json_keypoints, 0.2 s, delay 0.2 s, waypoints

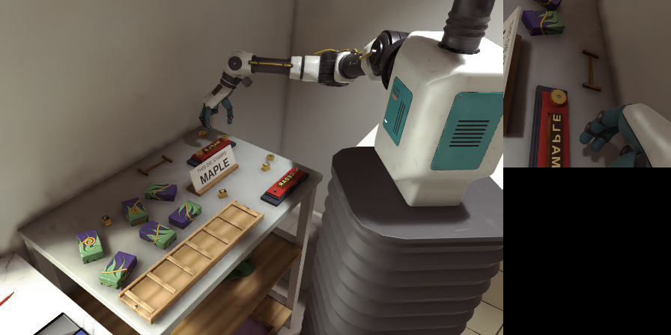R 403 -580 961, -13 -2 -99, 93 34 -13, 59, tips 15 10 124, 24 83 126, 6 84 126, -10 41 66, -21 39 60. Base. Camera 409 660 1654, -8 -81 -58, -100 7 4
{"arm": {"points": [417.7, -577.4, 1079.9, 365.9, -593.6, 965.9, 439.2, -567.1, 955.9], "thumb": [14.9, 9.9, 124.4], "index": [24.3, 83.3, 125.6], "middle": [5.8, 83.7, 125.5], "ring": [-9.9, 40.5, 65.8], "little": [-21.5, 39.1, 59.6]}, "base": [0.0, 0.0, 0.000]}

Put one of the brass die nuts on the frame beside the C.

{"arm": {"points": [440.0, -616.2, 1070.5, 391.8, -617.8, 953.8, 470.3, -617.5, 947.9], "thumb": [15.0, 9.1, 124.4], "index": [24.3, 83.2, 125.6], "middle": [5.8, 84.6, 125.5], "ring": [-9.9, 40.3, 65.2], "little": [-21.5, 39.1, 59.8]}, "base": [-0.1, 0.2, -0.001]}
